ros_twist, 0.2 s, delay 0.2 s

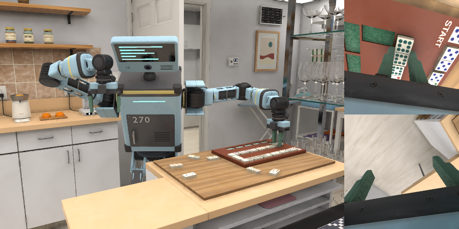R 396 -173 263, 0 0 -100, 0 100 0, 110. L 184 675 48, 0 1 -100, 86 51 0, 26. Base. Camera 1624 154 470, -98 -2 -18, -2 100 -1

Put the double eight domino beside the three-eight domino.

right_twist: {linear: {x: 0.000, y: 0.000, z: 0.000}, angular: {x: 0.00, y: 0.00, z: 0.00}}
right_gripper: {position: 0.110}
left_twist: {linear: {x: -0.002, y: -0.001, z: -0.012}, angular: {x: 0.00, y: 0.00, z: 0.00}}
left_gripper: {position: 0.041}
cmd_vel: {linear: {x: 0.000, y: 0.000}, angular: {z: 0.00}}
